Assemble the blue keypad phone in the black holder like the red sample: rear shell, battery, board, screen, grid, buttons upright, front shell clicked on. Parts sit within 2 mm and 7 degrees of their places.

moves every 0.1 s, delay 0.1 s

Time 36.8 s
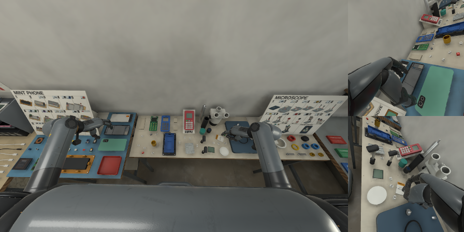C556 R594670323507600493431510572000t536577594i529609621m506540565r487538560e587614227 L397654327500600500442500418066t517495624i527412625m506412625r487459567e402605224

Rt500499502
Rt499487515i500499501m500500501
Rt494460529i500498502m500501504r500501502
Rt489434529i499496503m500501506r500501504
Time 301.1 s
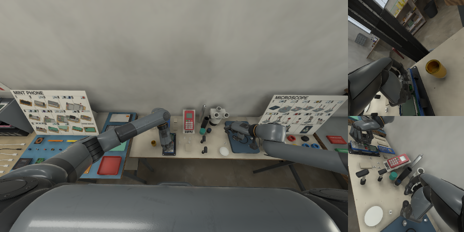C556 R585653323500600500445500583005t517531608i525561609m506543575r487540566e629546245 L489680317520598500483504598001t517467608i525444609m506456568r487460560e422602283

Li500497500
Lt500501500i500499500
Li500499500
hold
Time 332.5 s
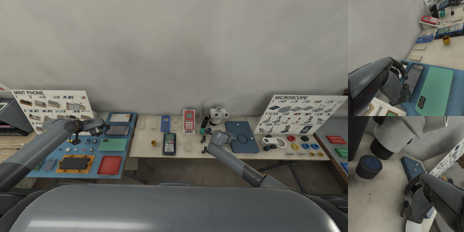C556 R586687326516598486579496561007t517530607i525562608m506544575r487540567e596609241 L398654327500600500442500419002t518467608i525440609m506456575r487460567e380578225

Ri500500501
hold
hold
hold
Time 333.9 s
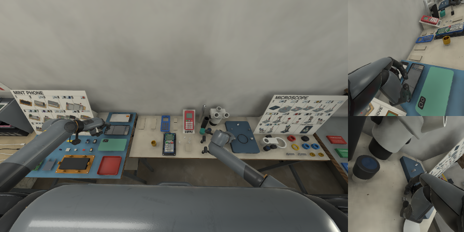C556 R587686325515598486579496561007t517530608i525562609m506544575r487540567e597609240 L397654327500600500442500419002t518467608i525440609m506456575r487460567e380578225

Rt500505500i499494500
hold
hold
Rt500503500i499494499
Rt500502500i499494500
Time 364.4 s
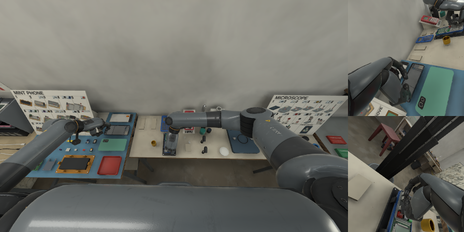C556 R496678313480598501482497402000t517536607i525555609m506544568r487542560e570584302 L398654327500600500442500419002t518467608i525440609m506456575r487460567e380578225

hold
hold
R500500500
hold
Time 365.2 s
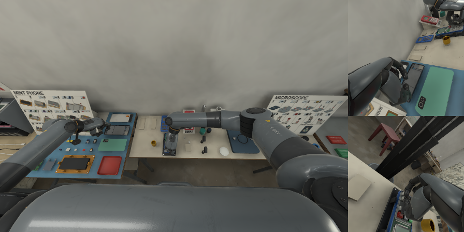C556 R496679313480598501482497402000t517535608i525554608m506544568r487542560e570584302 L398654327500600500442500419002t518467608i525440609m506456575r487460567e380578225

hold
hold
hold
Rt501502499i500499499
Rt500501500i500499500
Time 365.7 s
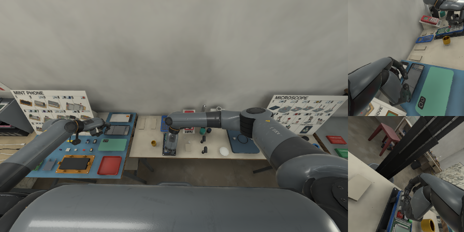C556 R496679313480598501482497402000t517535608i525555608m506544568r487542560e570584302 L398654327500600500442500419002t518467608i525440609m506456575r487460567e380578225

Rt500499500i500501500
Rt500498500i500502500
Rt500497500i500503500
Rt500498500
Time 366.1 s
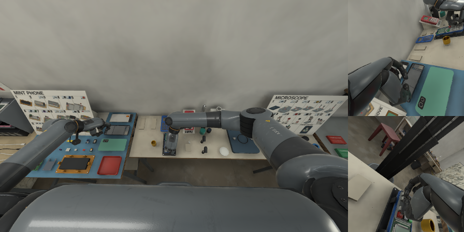C556 R496679313480598501482497402000t517534608i525555608m506544568r487542560e570584302 L398654327500600500442500419002t518467608i525440609m506456575r487460567e380578225

Ri500502501
Ri500502501
hold
hold
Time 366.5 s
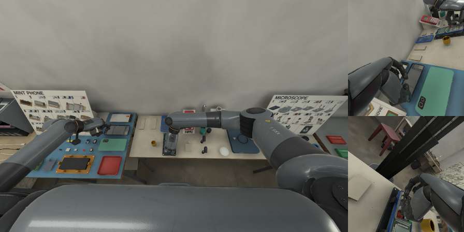C556 R496679313480598501482497402002t517533608i525557608m506544568r487542560e570584301 L397654327500600500442500419002t517467608i525440609m506456575r487460567e380578225

hold
hold
R501498500i500501500
R501497500
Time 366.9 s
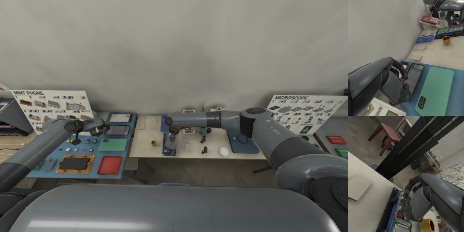C556 R496679313480598501482497402002t517532608i525558608m506544568r487542560e570584302 L398654327500600500442500419002t518467608i525440609m506456575r487460567e380578225

Ri500501500m500500502r500499502
Rm500500504r500499504
Rm500500505r500499505
R500499500t500498500i500503500m500500505r500500505
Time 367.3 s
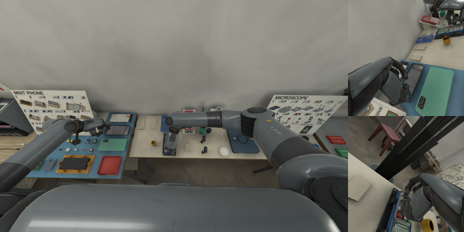C556 R496678313480598501482497402003t517532608i525559608m506544569r487541560e571583302 L397654327500600500442500419002t518467608i525440609m506456575r487460567e380578225

R501496500500502500500r500500503
R503493501500505499500r500500502
R508495503500511499500
R512498505499517498500
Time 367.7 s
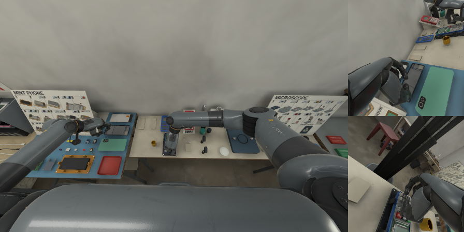C556 R497676313481598502478497402006t517531608i525562609m506544574r487540566e573582302 L398654327500600500442500419002t518467608i525440609m506456575r487460567e380578225

R515500506499522497500
R516500506499525497500e527494492
R516500506499526498500e527493492
R516500507499526498500e525493491
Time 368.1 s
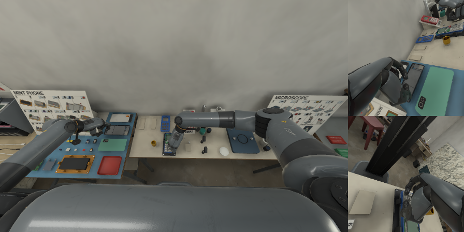C556 R502676315485599505453498412006t517531608i525562609m506544574r487540566e583581299 L397654327500600500442500419002t518467608i525440609m506456575r487460567e380578225

R516500507498527498500
R516500506498526498500m500500501
R517500506498526498500
R516500507498526498500
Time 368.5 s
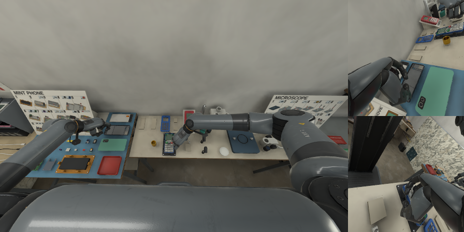C556 R510676319492599508419498442006t517531608i525562609m506544574r487540566e594578294 L397654327500600500442500419002t518467608i525440609m506456575r487460567e380578225

R516500508497526498500e517491491
R516500507497526499500t501500500e516491491
R516500508498526499500
R516501507497526499500
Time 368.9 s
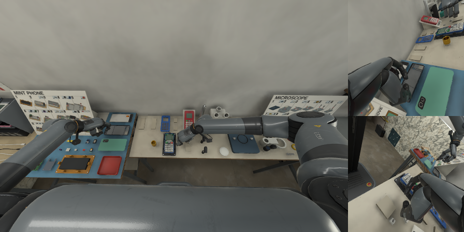C556 R517676322497600506404499473006t517530608i525562609m506544575r487540566e601574290 L397654327500600500442500419002t518467608i525440609m506456575r487460567e380578225

R516502507497527500500
R516504506497525500500
R514509506498523500500
R512514506498519500500
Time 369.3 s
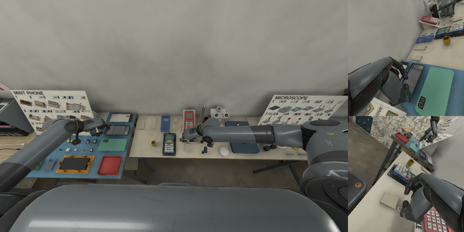C556 R525676325500600502401500517006t518530608i525562609m506544575r487540566e608576282 L397654327500600500442500419002t518467608i525440609m506456575r487460567e380578225

R507516504499512500500
R503513502500505500500
R501508500
hold
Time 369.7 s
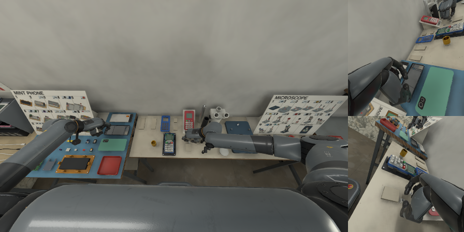C556 R528682327500600500407500536006t518530608i525562609m506544575r487540566e608583275 L397654327500600500442500419002t518467608i525440609m506456575r487460567e380578225

R500501499
R500500500500501500500
R500500500
hold
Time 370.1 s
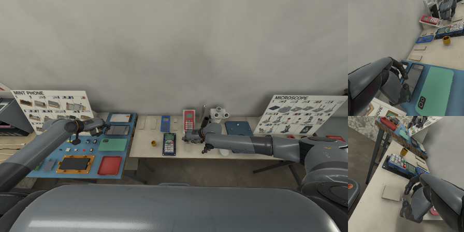C556 R528683327500600500407500536006t518530608i525562609m506544575r487540566e608584275 L397654327500600500442500419002t518467608i525440609m506456575r487460567e380578225

hold
hold
R500500500
R500501500
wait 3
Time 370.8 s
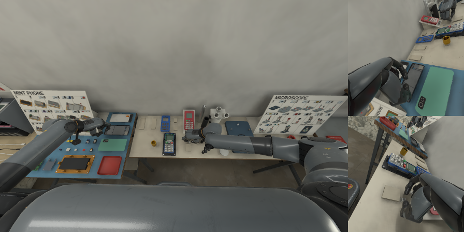C556 R528684327500600500407500537006t518530608i525562609m506544575r487540566e608584275 L397654327500600500442500419002t518467608i525440609m506456575r487460567e380578225

R499500501
R498501503501502500500
R498502504501503500500
R499504502
R500505500
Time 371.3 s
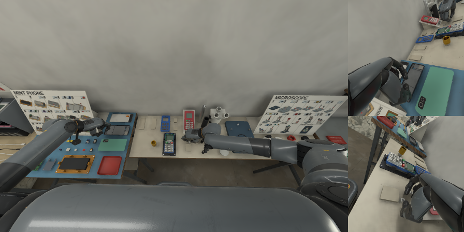C556 R527684328500600500408500539006t518530608i525562609m506544575r487540566e608586274 L397654327500600500442500419002t518467608i525440609m506456575r487460567e380578225

R500506499
R500506500
R500506500
R500505500
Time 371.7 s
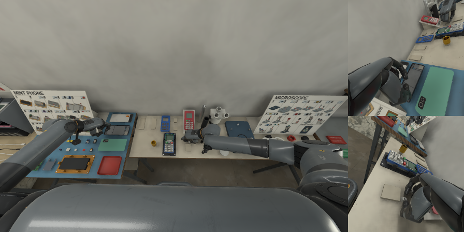C556 R528687328500600500408500539006t518530608i525562609m506544575r487540566e607587274 L397654327500600500442500419002t518467608i525440609m506456575r487460567e380578225

R500505499
R500506499500501500500
R500498500500500500500
Ri500501501
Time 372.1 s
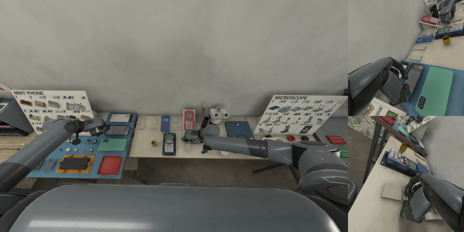C556 R527688328500600501408500540006t517530607i525562608m506544575r487540566e606589274 L397654327500600500442500419002t518467608i525440609m506456575r487460567e380578225

hold
hold
R500500499
hold
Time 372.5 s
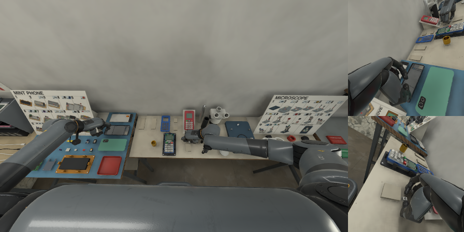C556 R527687328500600501408500539007t518530608i525563609m506544575r487540566e606588274 L398654327500600500442500419002t518467608i525440609m506456575r487460567e380578225

R500498500500501500500
R500496500
hold
hold
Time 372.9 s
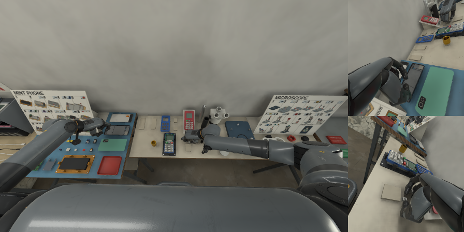C556 R527687328500600501408500540007t518530608i525563609m506544575r487540566e607588273 L397654327500600500442500419002t518467608i525440609m506456575r487460567e380578225

hold
R501497500t500505500i500495500
R501496500
R501497501i500495500
Rt500503500i500495500
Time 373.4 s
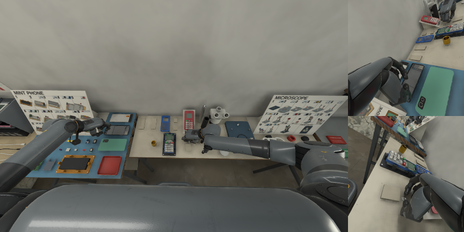C556 R528686328500600501408500540004t518532608i525560609m506544575r487540566e607587273 L397654327500600500442500419002t518467608i525440609m506456575r487460567e380578225

Ri500495500
Rt500502500i500495500
Rt500503500i500495500
Rt500504500
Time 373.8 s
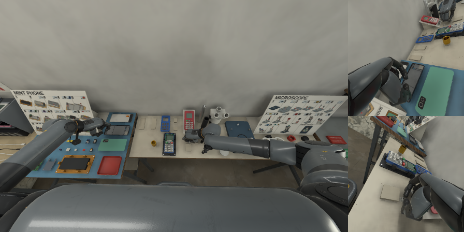C556 R528685328500600501408500540000t518536608i525554609m506544575r487540566e607587273 L397654327500600500442500419002t518467608i525440609m506456575r487460567e380578225

R500496499t500504500
R500492499t500504500
Rt500502499i500497498m500500499
Rt501503498i500496497m500500497r500500497
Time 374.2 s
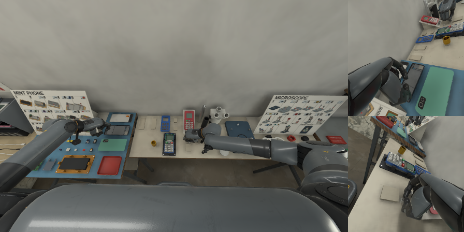C556 R528684328500600501408500540000t517539608i524551610m506544575r487540566e608586273 L397654327500600500442500419002t518467608i525440609m506456575r487460567e380578225

hold
Rm500500497r500500497
Rm500500497r500500497
R500499500m500500497r500500497 L500499500
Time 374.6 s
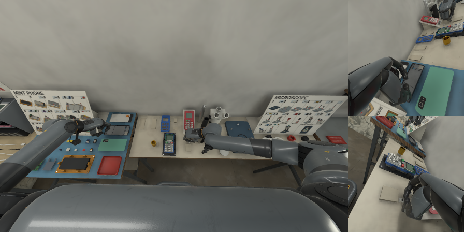C556 R528683328500600501408500540000t517540607i524550609m506544572r487540564e608586273 L397654327500600500442500419002t518467608i525440609m506456575r487460567e380578225

Rm500500497
Rm500500497r500501498
hold
hold
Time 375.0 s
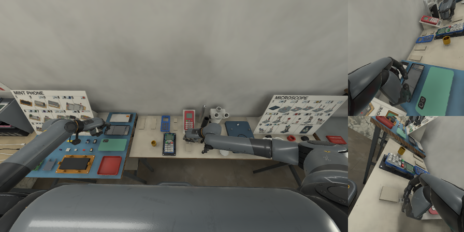C556 R528683328500600501408500540000t517540607i524550609m506544568r487541560e608586273 L397654327500600500442500419002t518467608i525440609m506456575r487460567e380578225

Rt500502499i500498499
Rt500498500i500503500m500500503r500499502
Rt500493500i501509500m500500506r500499505
Rt500491500i501511500m500500506r500500506
Rm500500505r500500505
hold
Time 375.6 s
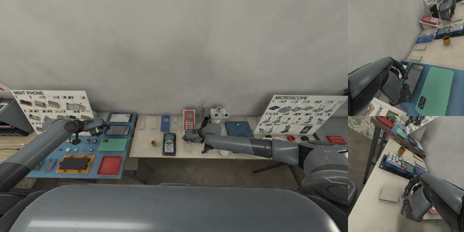C556 R528683328500600501408500540002t517533607i525559609m506544573r487541565e608586273 L397654327500600500442500419002t518467608i525440609m506456575r487460567e380578225

hold
hold
R500496500
R500490500
R500489500
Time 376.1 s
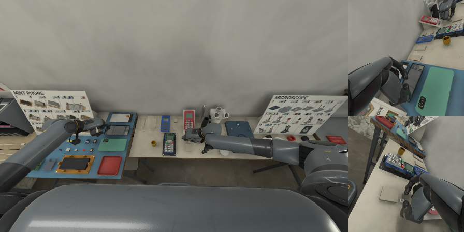C556 R528682328500600501408500540006t517530607i525562609m506543575r487541567e608586273 L397654327500600500442500419002t518467608i525440609m506456575r487460567e380578225

R501494499
hold
R500500500
hold
R500502500500499500500
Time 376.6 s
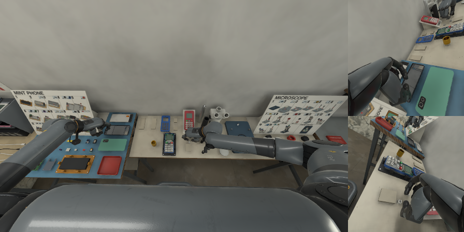C556 R528680327500600501408500540006t517530607i525562609m506543575r487541567e610584272 L397654327500600500442500419002t518467608i525440609m506456575r487460567e380578225

R499507501499498500500
R499509501
hold
hold
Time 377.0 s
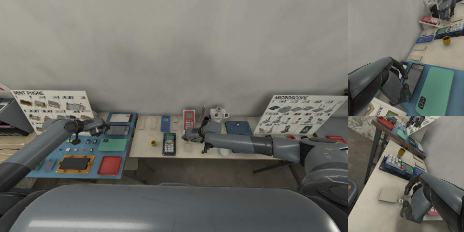C556 R528682328500600500408500538006t517530607i525562609m506543575r487541567e608585274 L397654327500600500442500419002t518467608i525440609m506456575r487460567e380578225

hold
R500501499500499500500
R500503499500498500500
R500505500500498500500
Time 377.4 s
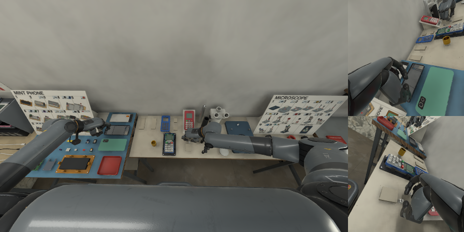C556 R528682328500600500407500538006t517530607i525562609m506543575r487541567e608585275 L397654327500600500442500419002t518467608i525440609m506456575r487460567e380578225

R500506500
R500505500
R500505499
R500505499
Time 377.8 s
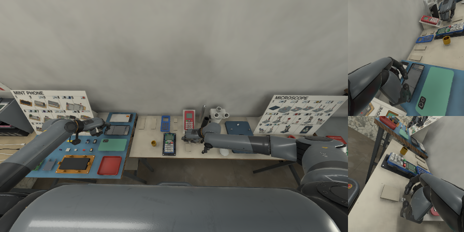C556 R528685327500600500407500536006t517530607i525562609m506543575r487541567e607585275 L397654327500600500442500419002t518467608i525440609m506456575r487460567e380578225

R500506500
R500506501
R500506500
R500505500
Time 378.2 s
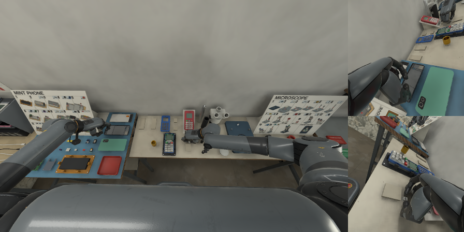C556 R528687327500600500407500536006t517530607i525562609m506543575r487541567e606586276 L397654327500600500442500419002t518467608i525440609m506456575r487460567e380578225

R500500500
hold
R500500500
hold
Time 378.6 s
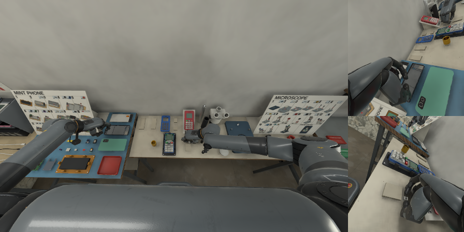C556 R528688328500600500407500536006t517530607i525562609m506543575r487541567e606586276 L397654327500600500442500419002t518467608i525440609m506456575r487460567e380578225

hold
Rt500500501
hold
R500498500
R500497500
hold
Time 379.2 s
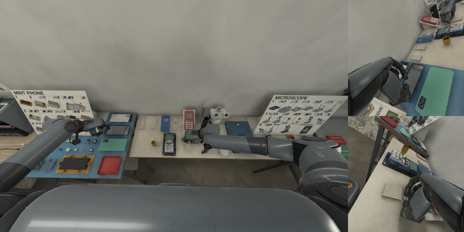C556 R528688327500600500407500536006t517530608i525562609m506543575r487541567e606586276 L397654327500600500442500419002t518467608i525440609m506456575r487460567e380578225

hold
hold
R500500501t500505499i499495500
hold
hold
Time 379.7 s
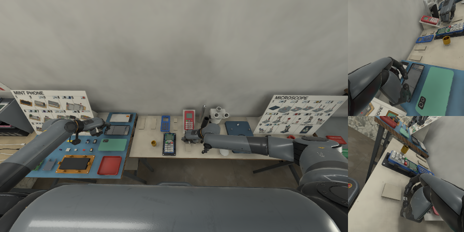C556 R528687328500600500407500536003t517532608i525560609m506543575r487541567e606586276 L397654327500600500442500419002t518467608i525440609m506456575r487460567e380578225

Rt500503500i499495500
Ri499495500
Rt500502500
Rt501500499i500499499
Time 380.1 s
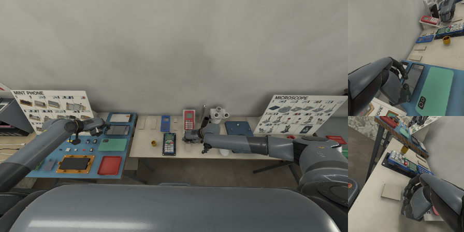C556 R527687328500600500407500536000t517535608i525555610m506543575r487541567e606586276 L397654327500600500442500419002t517467608i525440609m506456575r487460567e380578225

R501499500t501502498i500498497m500500497r500500497
R501498500
R500497501t501504499i500497499m500500497r500500497
R500495500t500504499m500500497r500500497
